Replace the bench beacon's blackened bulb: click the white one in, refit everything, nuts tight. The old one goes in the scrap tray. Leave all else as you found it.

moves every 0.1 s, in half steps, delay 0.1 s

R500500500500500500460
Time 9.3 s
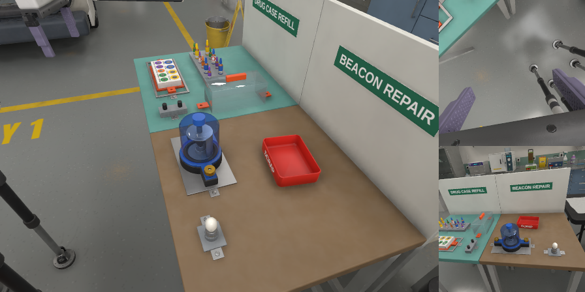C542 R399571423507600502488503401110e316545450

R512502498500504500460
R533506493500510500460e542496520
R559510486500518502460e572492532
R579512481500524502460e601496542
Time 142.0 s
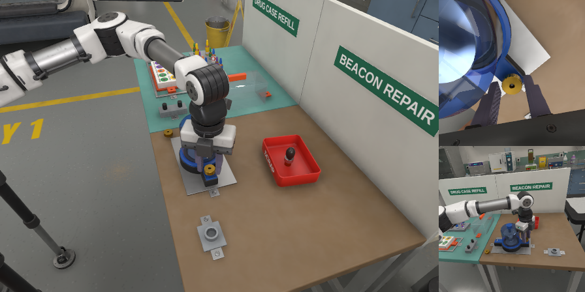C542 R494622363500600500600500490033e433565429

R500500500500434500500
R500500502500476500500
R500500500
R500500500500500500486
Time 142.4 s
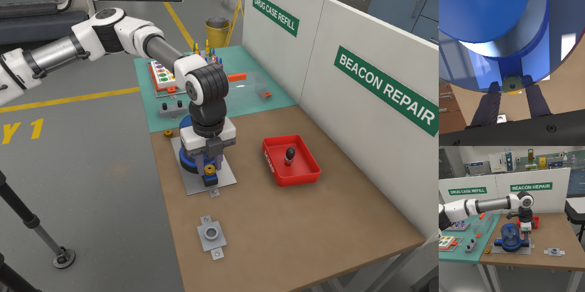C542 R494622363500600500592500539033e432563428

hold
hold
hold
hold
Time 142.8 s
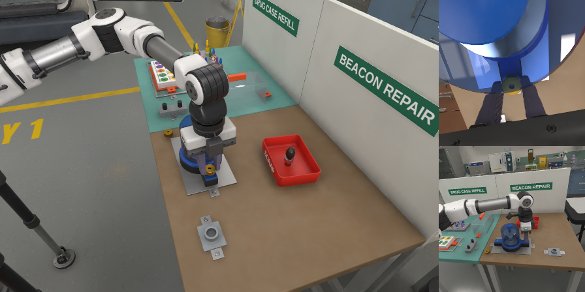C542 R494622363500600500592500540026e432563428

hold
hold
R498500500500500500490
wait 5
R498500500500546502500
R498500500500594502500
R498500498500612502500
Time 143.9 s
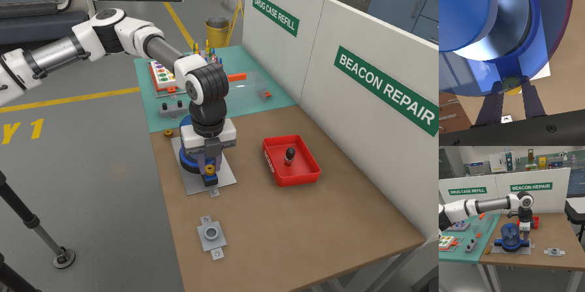C542 R494622363500600500598500518025e432564429

R498500498500612502500e504524503
R498500498500612502500
R498500500500614502500
R498500498500614502500
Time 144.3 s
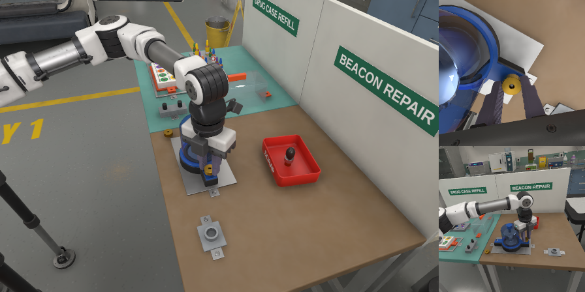C542 R494622363500600500573500431025e433568429

R498500498502614502500
R498500498502614502500
R500500498500612502500
R500500498500612502500
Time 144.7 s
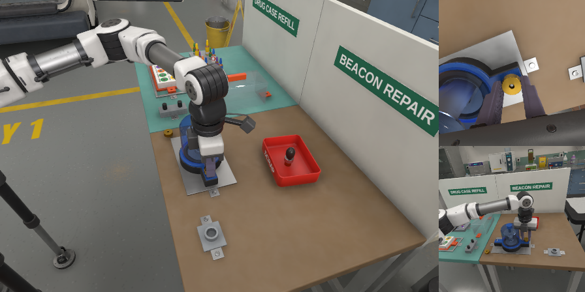C542 R494622363500600500508500400025e433570429

R500500498500614502500
R498500498500614500500
R498500498500614500500e502516500
R498500498500612500500
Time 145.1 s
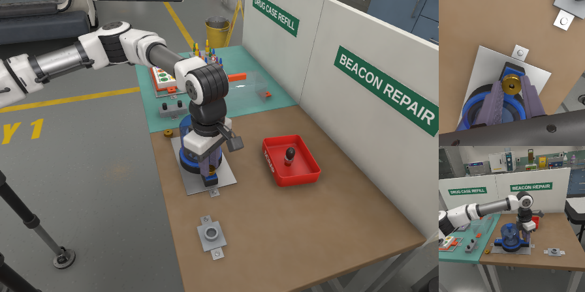C542 R494622364500600500432500427025e433571429

R498500498502612502500
R498500498502614502500
R498500498500614502500
R499500496500614502500
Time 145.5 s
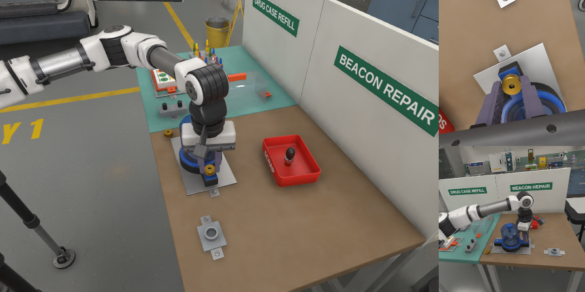C542 R494622364500600500400500501025e434574429

R499500496500614502500
R498500498500614502500
R498500498500612502500
R498500498502612502500e502514498
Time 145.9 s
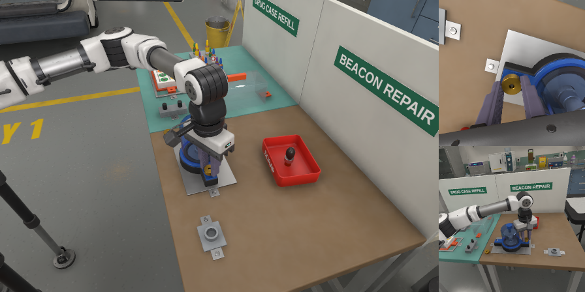C542 R494622364501600500434501575025e434575429

R498500498502614502500
R498500498502614502500
R498500498502614502500
R498500498502614502500
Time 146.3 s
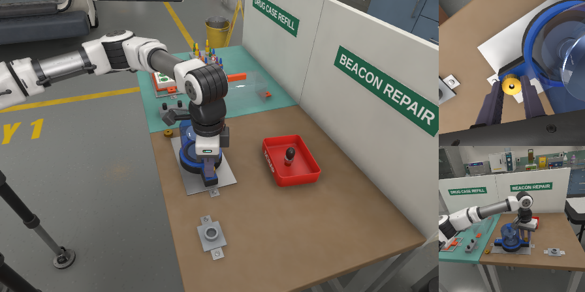C542 R494622364501600500511500599025e434577429

R498500498502606502510
R498500498502566502508
hold
R498500498500504500500
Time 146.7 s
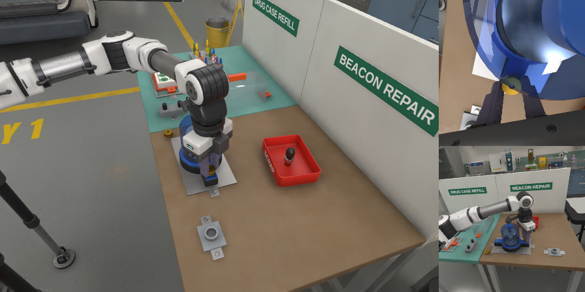C542 R494622363500600500565500576027e434577429

hold
hold
R500500500500492500500
R500500500500454500500
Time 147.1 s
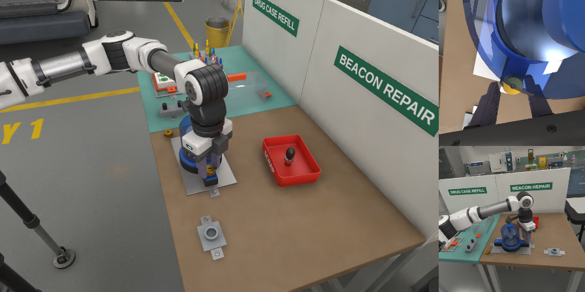C542 R494622363500600500565500576035e434577429

R500500500500412500500
R500500500500392500500e500504500
R500500500500390500500
R500500500500388500500
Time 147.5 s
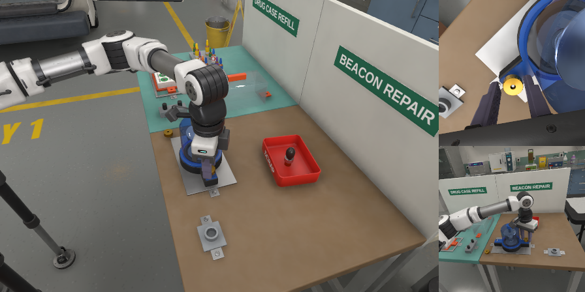C542 R494622363500600500507500600033e434577429

R500498500500388498500
R500498500500388498500
R500500500498388500500
R502500500498388500500
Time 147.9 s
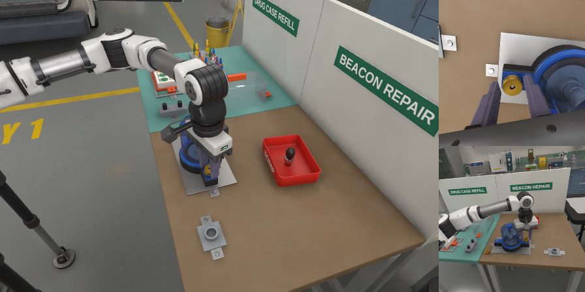C542 R494622363500600500431500573033e434575429

R500500500500388500500
R500500500500388498500
R500500500500388498500e500498500
R500500500500388500500
